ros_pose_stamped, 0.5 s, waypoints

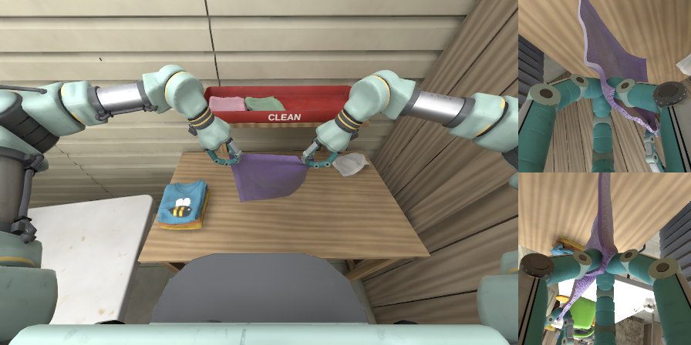R 494 -158 316, 5 39 -92, -100 9 -2, 1, tips 0 -11 143, 4 5 141, -7 5 143. L 495 78 325, 5 -38 -92, 100 -1 5, 0, tips 0 9 143, 6 -5 142, -4 -5 142. Base. Head 0 48. Camera 105 0 701, 67 0 -75, 0 -100 0
right_pose: {position: {x: 0.4944, y: -0.1580, z: 0.3162}, orientation: {x: -0.662, y: 0.723, z: 0.128, w: 0.152}}
right_gripper: {position: 0.0007}
right_thumb: {thumb_x: 0.0000, thumb_y: -0.0106, thumb_z: 0.1430}
right_index: {index_x: 0.0035, index_y: 0.0053, index_z: 0.1409}
right_middle: {middle_x: -0.0066, middle_y: 0.0046, middle_z: 0.1427}
left_pose: {position: {x: 0.4948, y: 0.0779, z: 0.3246}, orientation: {x: 0.700, y: 0.686, z: -0.120, w: 0.156}}
left_gripper: {position: 0.0000}
left_thumb: {thumb_x: 0.0000, thumb_y: 0.0094, thumb_z: 0.1431}
left_index: {index_x: 0.0062, index_y: -0.0046, index_z: 0.1423}
left_middle: {middle_x: -0.0039, middle_y: -0.0052, middle_z: 0.1418}
base: {forward: 0.0000, left: 0.0000, turn_left: 0.000}
head: {pan: 0.000, tilt: 0.838}

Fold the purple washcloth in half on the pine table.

right_pose: {position: {x: 0.5603, y: -0.1578, z: 0.2728}, orientation: {x: -0.668, y: 0.717, z: 0.095, w: 0.176}}
right_gripper: {position: 0.0286}
right_thumb: {thumb_x: 0.0000, thumb_y: 0.0138, thumb_z: 0.1263}
right_index: {index_x: -0.0225, index_y: -0.0127, index_z: 0.1149}
right_middle: {middle_x: 0.0225, middle_y: -0.0134, middle_z: 0.1135}
left_pose: {position: {x: 0.5697, y: 0.0765, z: 0.2934}, orientation: {x: 0.703, y: 0.681, z: -0.086, w: 0.184}}
left_gripper: {position: 0.0299}
left_thumb: {thumb_x: 0.0000, thumb_y: -0.0159, thumb_z: 0.1257}
left_index: {index_x: -0.0222, index_y: 0.0132, index_z: 0.1145}
left_middle: {middle_x: 0.0234, middle_y: 0.0133, middle_z: 0.1142}
base: {forward: 0.0000, left: 0.0002, turn_left: 0.000}
